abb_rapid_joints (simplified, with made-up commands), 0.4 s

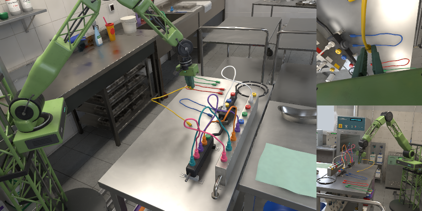R joints 1 42 101 -8 30 -34, 905 -34 160, 13 -7 -99, -63 76 -14, 13. Torso joints 774. Base. Camera 510 -1183 829, 14 84 -53, 96 -24 -12
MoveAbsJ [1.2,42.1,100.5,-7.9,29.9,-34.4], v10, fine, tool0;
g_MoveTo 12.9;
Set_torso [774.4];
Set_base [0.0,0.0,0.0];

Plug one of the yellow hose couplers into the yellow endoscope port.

MoveAbsJ [-0.7,51.4,81.7,-30.1,55.7,-43.4], v300, fine, tool0;
g_MoveTo 0.3;
